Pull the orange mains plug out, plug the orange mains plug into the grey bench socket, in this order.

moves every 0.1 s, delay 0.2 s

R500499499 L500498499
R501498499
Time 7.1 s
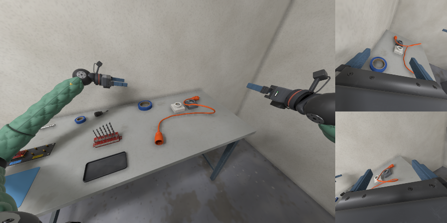C538 R602559360486519597596525509110e682618231 L434577416587531539545486412110e328607294

R501497500501500501500
R502496502502501502500e498503505 L501499498
R502495505503501504500e498502506
R503493508503501505500e498502507
R504492511504501506500e497504510
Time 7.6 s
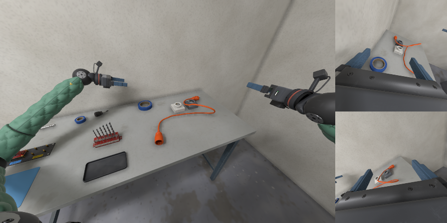C538 R602558361486516598596528509110e682619232 L434577416587531539545486412110e328608294

R504490513506502507500e496505511
R504488515507502509500e496506513
R505486516507501510500e495505514
R505485518508501511500e495506515
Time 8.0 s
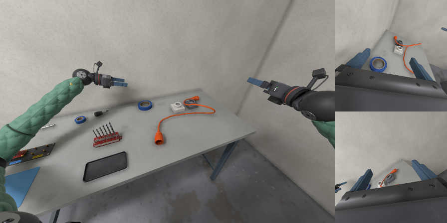C538 R603555366487509599593536509110e681620235 L434577416587531539545486412110e328607294

R504484520509500512500e494506517 L500498499
R503484522510499512500e493507518
R502483523511499512500e492507521
R499482523511498513500e492506522
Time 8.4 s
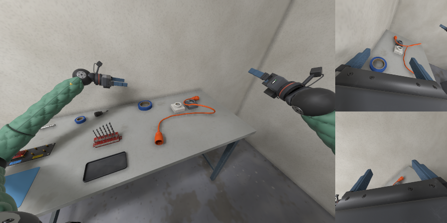C538 R605549375487495599586549514110e679621241 L434577416587531539545486412110e328607294

R497482523511496513500e491506524
R495483524511494513500e491505525
R491485524511493512500e491504526
R487485524511491511500e490503528
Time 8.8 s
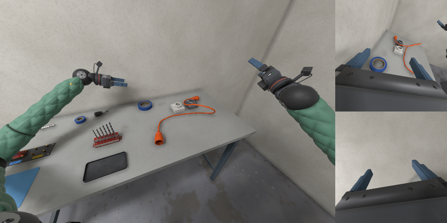C538 R604542385486477596575561526110e676623250 L434577416587531539545486412110e328608294

R483486524510489510500e489502529
R478489523509487509500e488501530
R472491521509485507500e488500531
R467493518507483506500e487500531
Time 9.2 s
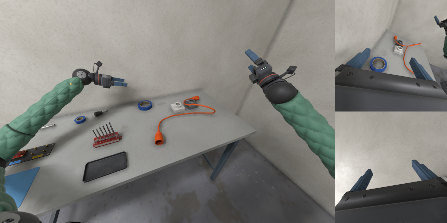C538 R598536396477460589559567545110e673623261 L434577416587531539545486412110e328607293

R462495517505480504500e486499532
R458498514503478502500e486497531
R454503511501477501500e486496531
R451507510498476499500e485495532
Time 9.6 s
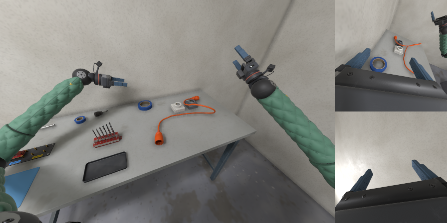C538 R583534405459450576540566564110e668622274 L434577416587531539545486412110e328607293

R446514511494475495500e483494534
R444518510492475493500e482493535
R447526510489478491500e483491533
R450530509486480489500e483490532
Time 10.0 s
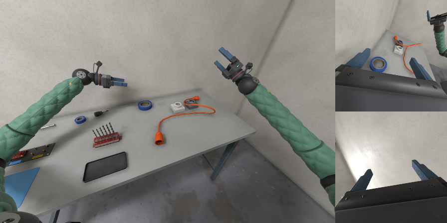C538 R561539410433455560518568571110e662619287 L434577416587531539545486412110e328607293

R453535510483482486500e482488532
R457540511481484484500e482485532
R461544512479487483500e481484532
R466547513477490481500e480484531
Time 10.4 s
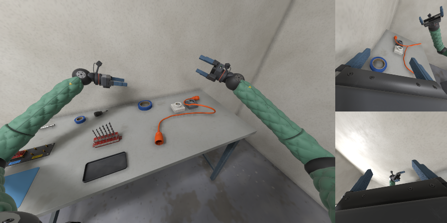C538 R540553415413480545511580559110e656614299 L434577416587531539545486412110e328607293

R473548513477494479500e479484531
R480549514476498478500e480481530
R487549515476502477500e480480529
R494545516477505477500e479481527
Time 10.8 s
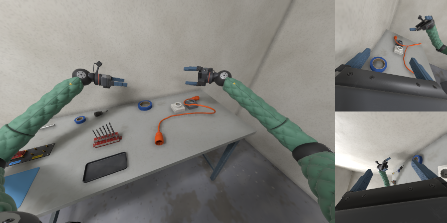C538 R526574421407518533529590532110e649607310 L434577416587531539545486412110e328607293

R501543516478509477500e479481526
R507539517479512476500e479480525
R513535518481515476500e479479524
R517529517484518477500e479479523
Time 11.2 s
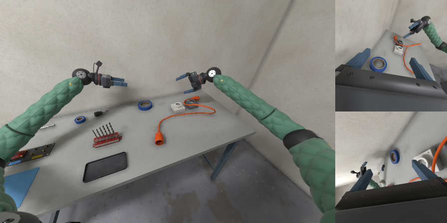C538 R524594428423557528559581498110e642598320 L435577415587531539545486412110e328607293

R521524517486520478500e479481521
R524518516488521479500e479481520
R526513515491521479500e480479519
R528507514493522480500e481480517
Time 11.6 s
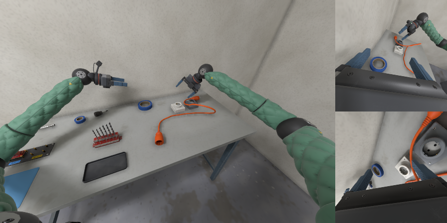C538 R531606436453584528576554464110e636590327 L435577415587531539545486412110e328607292

R527502512495521482500e480484516
R527499511497521484500e482485514
R525496509499520485500e483485513
R523493507500519486500e483487512
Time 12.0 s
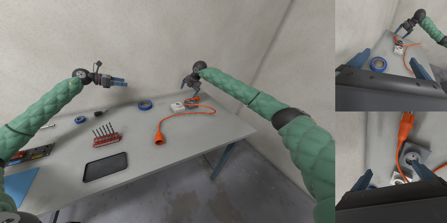C539 R543610442487595528571528436110e630582333 L435577415587531539545486412110e328607292

R522491507501518487500e483488511
R520491505502516489500e485489510
R517490504502514490500e485492509
R515490503502512491500e486493508
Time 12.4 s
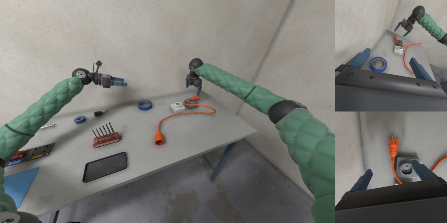C539 R553608446514595528555516418110e627576336 L435577415587531539545486412110e328607292

R513490502502510493500
R511491501502509494500
R508493500502507496500
R505495500501504497500
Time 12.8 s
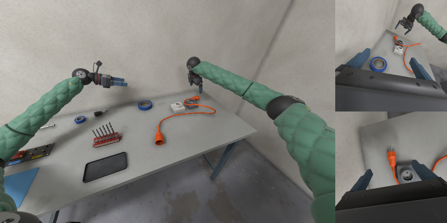C539 R559604448530592527542513410110e624572337 L435577415587531539545486412110e328607292

hold
hold
hold
hold
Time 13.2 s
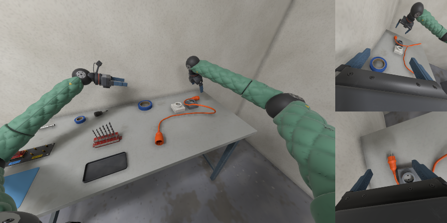C539 R560603448534590526537512408110e623571338 L435577415587531539545486412110e328607292

hold
R501497498
R501497497
hold
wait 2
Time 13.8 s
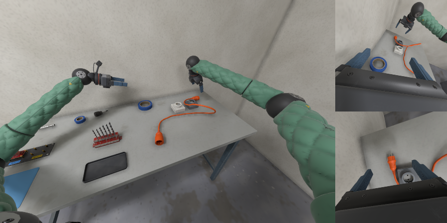C539 R560602448534590526537512408110e624571338 L435577415587531539545486412110e328607292

R499506500500500498460
R497515501499500496460
R494526501498499494460
R493532502498499492472
R492535502498499491500
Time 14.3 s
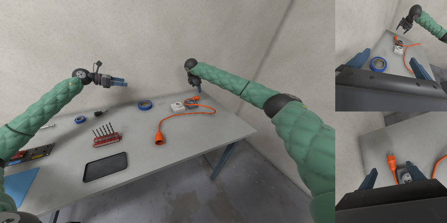C539 R559609448539589525538509408062e621573339 L435577415587531539545486412110e328607292

R493532502498499492500
R498526502498499494500
R502519502
R507515502500500499500
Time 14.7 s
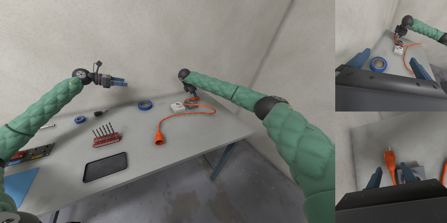C539 R556624450549584522540501409052e614577342 L435577415587531539545486412110e329607292

R509514502
R509513502
R507510502
R504505501
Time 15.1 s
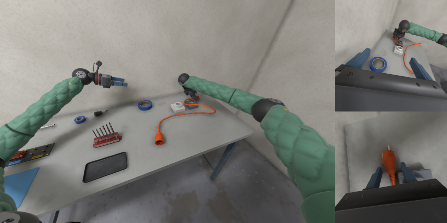C539 R559630451550584522540500409052e614580341 L435577415587531539545486412110e328607292

hold
hold
R501498499500500500460
R501498499500500500460
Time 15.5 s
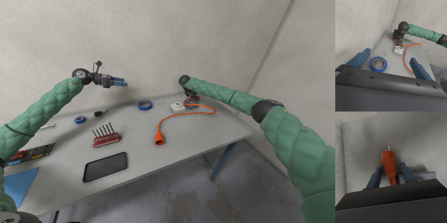C539 R560631452550584522540501409052e614581341 L435577415587531539545486412110e329607292

R501499499500500500460
R501499499500500500469
hold
hold
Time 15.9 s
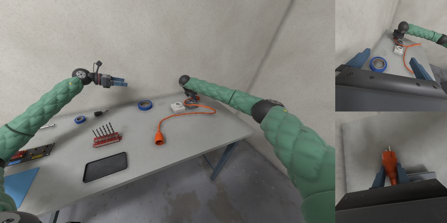C539 R560631452550584522540500409031e614580341 L435577415587531539545486412110e329607292

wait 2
R501493499
R500487498501499500500
R500478498502496500500
R499472497502492499500
R498467494503487498500
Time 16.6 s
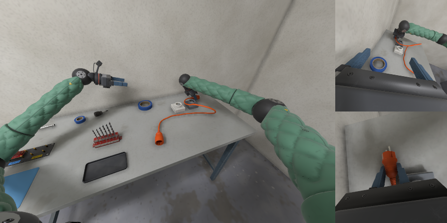C539 R560627451549583525543501410031e615578341 L435577415587531539545486412110e329607292

R496466491505484497500
R495467487506483496500
R492470483506482496500
R491475479506482495500
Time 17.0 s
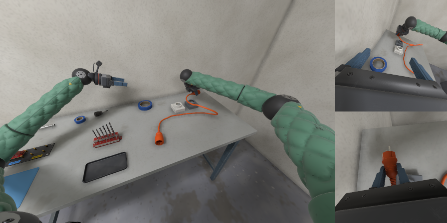C539 R558614448546579540561505421031e624572338 L435577415587531539545486412110e328607292

R490479476506482494500
R490485476504482493500
R491488478503483492500
R494493482500484490500
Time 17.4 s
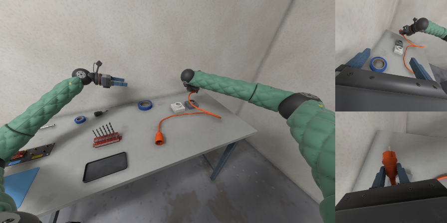C538 R553605439539572558580504441031e634567332 L435577415587531539545486412110e328607292

R495496487497484488500
R498497494494483485500
R500497497491481482500
R501498498488477479500e495478503 Le504503505
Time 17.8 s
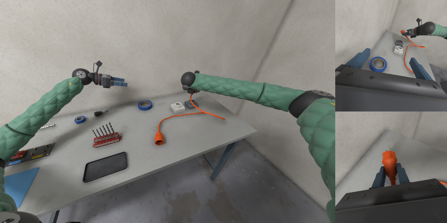C538 R551603434536567565591487462031e638562330 L435577415587531539545486412110e328607293

R501498499486474475500
R501498499485472473500
R500498498483469471500
R501498499483469470500
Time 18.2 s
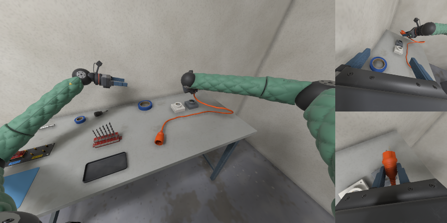C538 R551604434536567565587451502031e637551331 L435577415587531539545486412110e328607292

R501498499483468469500e490472503
R501498499483468469500
R501497498483468470500
R500498498483468470500
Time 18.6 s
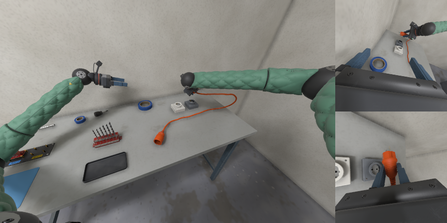C538 R551604434536567564539426555031e635539330 L435577415587531539545486412110e328607292

R500497499483468469500
R501498499483468469500e483475504
R501498499484468470500
R500497499484469471500
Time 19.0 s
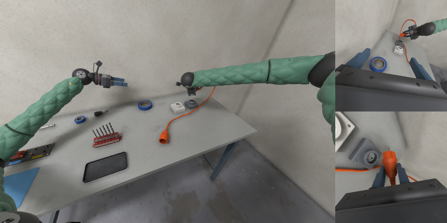C538 R551604434537567564484437576031e631527330 L435577415587531539545486412110e328607292

R501497498485473474500
R501498498488477478500
R500499499489479481500e486487503
R500501499491482483500
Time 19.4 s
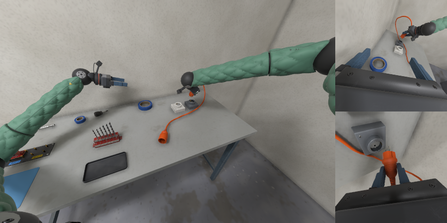C538 R551604434537567564435469569031e627518330 L435577415587531539545486412110e328607292

R501504499493486486500
R501507499494488489500
R500507499495491493500
R501507498497494495500
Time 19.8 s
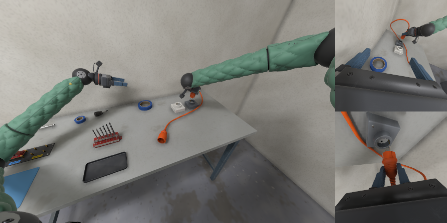C538 R551606434537567564417493555031e623513330 L435577415587531539545486412110e328607293

R501505498499496497500
hold
R500499499500499500500
hold
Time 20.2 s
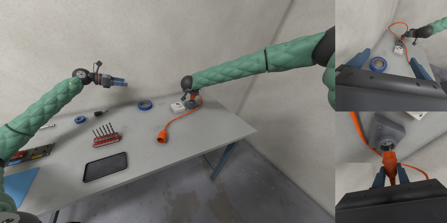C539 R551609434536567565413499550031e622513330 L435577415587531539545486412110e328607292

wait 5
R501500499
R501502499499500499500
R501504500
R500504500
